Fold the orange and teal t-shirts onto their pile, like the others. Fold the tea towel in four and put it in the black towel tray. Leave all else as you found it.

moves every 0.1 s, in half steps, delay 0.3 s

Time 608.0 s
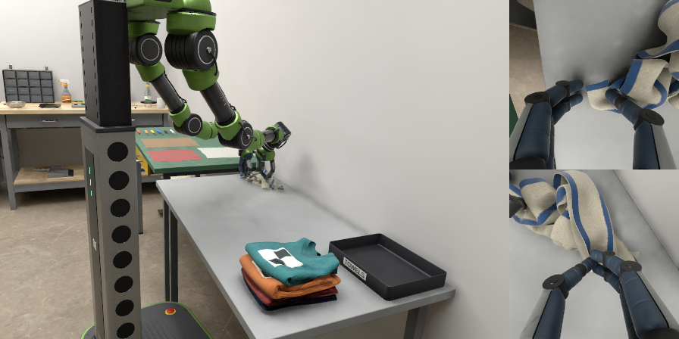C516 R521629687510597523598494482000t500494646i512503648m488504647e486565599 L496640724501600498543498410032t500525645i512476647m488476647e429570678

L497502490496484497500t500491497i500507498m500508498
L497502490496482498500t500492497i500507498m500508498
L499500490496482498500t500490497i500508498m500509498
L499500488498484498500i500507498
L501498490498488498500t500494499i500506499m500506499
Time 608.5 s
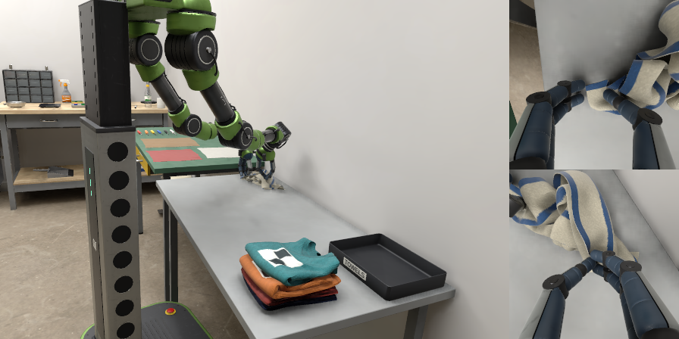C516 R521629688510597523598494482000t500494646i512503648m488504647e486565599 L496640723502600497546497411023t500520644i512480646m488480646e428571678

L501498492t500495499i500505499m500505499
L503498492m500504499
L503498492498498498500t500496500i500504500m500504500
L503498492t500497500m500503500
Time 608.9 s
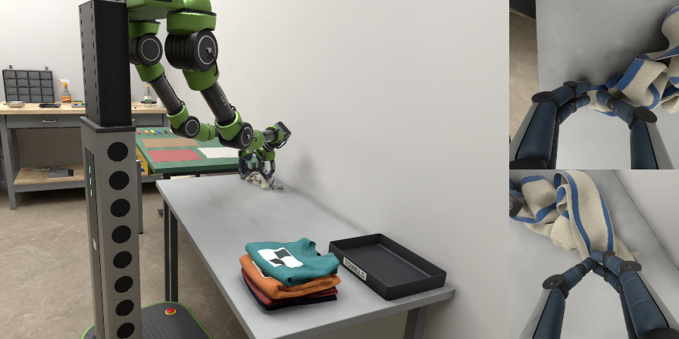C516 R521629688510597523598494482000t500494646i512503648m488504647e486566599 L496640722503600495554495416005t500511641i512488644m488488644e426573676

L503498492498500498500t500497500i500503500m500503500
Lt500497499i500504499m500504499
L503496492t500497499
L501496494498500498500m500503499
